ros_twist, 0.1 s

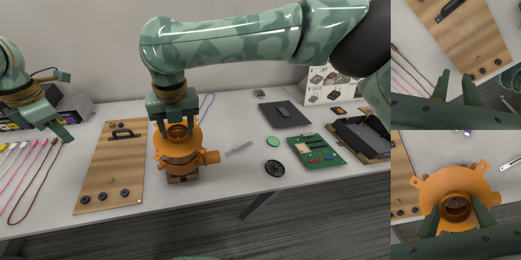R 443 49 991, 0 -2 -100, 18 -98 2, 59. L 437 358 983, -1 -1 -100, -62 -78 1, 25. Base. Head 0 48. Camera 179 0 1291, 67 0 -74, 0 -100 0

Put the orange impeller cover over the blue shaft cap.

right_twist: {linear: {x: 0.002, y: 0.003, z: -0.027}, angular: {x: 0.00, y: 0.00, z: 0.00}}
right_gripper: {position: 0.050}
left_twist: {linear: {x: 0.000, y: 0.000, z: 0.000}, angular: {x: 0.00, y: 0.00, z: 0.00}}
left_gripper: {position: 0.025}
cmd_vel: {linear: {x: 0.000, y: 0.000}, angular: {z: 0.00}}
head: {pan: 0.00, tilt: 0.00}
